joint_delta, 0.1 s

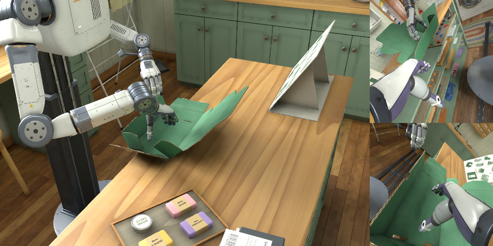R joints 16 24 -47 108 52 -70 -40, 371 -8 845, 0 0 -100, 4 100 0, 96, tips 15 -12 123, 21 106 124, 4 106 125, -12 107 121, -28 105 102. L joints -61 15 21 124 77 -51 -82, 160 269 812, 10 -10 -99, -68 72 -14, 96, tips 15 10 123, 21 -108 123, 4 -104 126, -13 -105 122, -28 -102 104. Torso joints 802. Base. Camera 996 -985 1624, -39 74 -55, 89 45 -3

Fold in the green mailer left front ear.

Rt500500500i500500500m500500500r500500500l500500500 L500500500500500500500476t498471504i503493497m499518501r498518503l496516507 B500500500
